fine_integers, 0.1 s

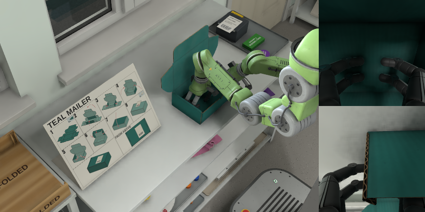R 506 -44 30, 57 1 -82, -2 100 0, 6, tips 19 -11 127, 18 11 126, -18 10 126, -18 -11 127. L 515 107 -3, 1 0 -100, 0 100 0, 29, tips 18 23 128, 18 -22 128, -18 -22 128, -18 22 128. Base. Camera -204 1071 1370, 46 -46 -76, -71 -70 0
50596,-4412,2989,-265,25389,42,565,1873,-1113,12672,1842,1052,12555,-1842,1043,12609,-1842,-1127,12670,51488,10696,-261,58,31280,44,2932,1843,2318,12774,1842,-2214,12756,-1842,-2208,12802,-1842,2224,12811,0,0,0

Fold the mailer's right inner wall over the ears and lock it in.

50697,-4105,3299,-248,25364,72,0,1864,-394,12204,1842,518,12265,-1842,-157,11809,-1842,273,11670,50801,10928,-1985,36,31444,62,2825,1843,2118,13074,1842,-2114,13056,-1842,-2108,13003,-1842,2124,13011,-18,3,3
